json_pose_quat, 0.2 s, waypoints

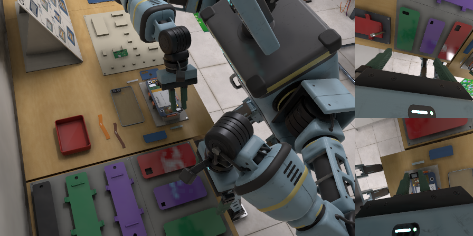R 338 8 60, 1 41 -91, 100 0 1, 23. L 391 326 152, 0 0 -100, 0 -100 0, 110. Base. Camera 654 612 867, -29 -55 -79, -93 35 9
{"right": {"position": [0.338, 0.008, 0.060], "rotation": [0.148, -0.692, -0.690, -0.152], "gripper": 0.023}, "left": {"position": [0.391, 0.326, 0.152], "rotation": [0.000, 1.000, 0.000, 0.000], "gripper": 0.110}, "base": [0.000, 0.000, 0.000]}

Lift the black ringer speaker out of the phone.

{"right": {"position": [0.344, 0.043, 0.055], "rotation": [0.148, -0.692, -0.690, -0.153], "gripper": 0.019}, "left": {"position": [0.391, 0.327, 0.152]}}
